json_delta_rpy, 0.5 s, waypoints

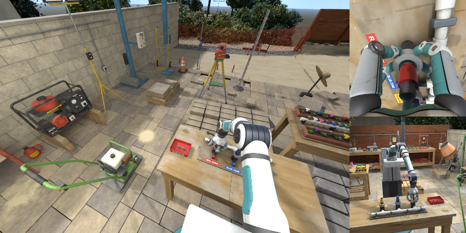R 696 135 80, 0 0 -100, 46 -89 0, 51, tips 0 -33 145, 31 -11 145, 20 27 145, -21 27 145, -32 -11 145. Base. Camera 20 221 981, 67 28 -69, 39 -92 0

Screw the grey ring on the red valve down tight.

{"arm": {"position": {"x": 1.1, "y": -0.7, "z": -0.5}, "rotation": {"roll": -0.4, "pitch": -0.1, "yaw": -61.0}, "grip": 0.23, "thumb": {"thumb_x": 0.0, "thumb_y": 23.2, "thumb_z": -12.0}, "index": {"index_x": -32.3, "index_y": 11.5, "index_z": -19.4}, "middle": {"middle_x": -22.4, "middle_y": -27.2, "middle_z": -19.9}, "ring": {"ring_x": 23.0, "ring_y": -28.0, "ring_z": -20.0}, "little": {"little_x": 32.1, "little_y": 11.3, "little_z": -19.0}}, "base": {"forward": -0.1, "left": -0.1, "turn_left": 0.0}}
